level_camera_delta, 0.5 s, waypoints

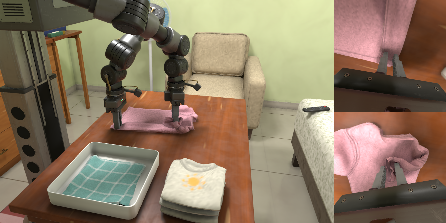R 30 483 934, -2 99 -11, 17 -10 -98, 24. L -195 492 896, 0 100 -4, -15 -4 -99, 14. Camera 510, 0 44 90, 100 0 0

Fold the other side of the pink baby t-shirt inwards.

R490450490500500500500 L510450540500500500506
